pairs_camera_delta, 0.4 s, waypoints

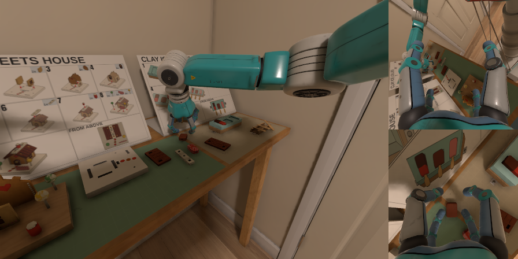R -32 -15 550, 8 61 78, 60 60 -53, 52, tips 0 -33 123, 33 0 123, 0 33 123, -33 0 124. L -258 -44 89, 80 38 47, 30 44 -85, 126, tips 0 73 123, 73 0 123, 0 -73 123, -73 0 123. Base. Camera 264, 0 -90 -43

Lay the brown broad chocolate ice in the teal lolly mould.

R: position x=-4 y=+8 z=+2 rotation rx=-0.1 ry=-0.5 rz=-0.2 grip=+1 thumb thumb_x=+0 thumb_y=+0 thumb_z=+0 index index_x=+0 index_y=+0 index_z=+0 middle middle_x=+0 middle_y=+0 middle_z=+0 ring ring_x=+0 ring_y=+0 ring_z=+0 | L: position x=+0 y=+0 z=+0 | base forward=+0 left=+0 turn_left=+0.0
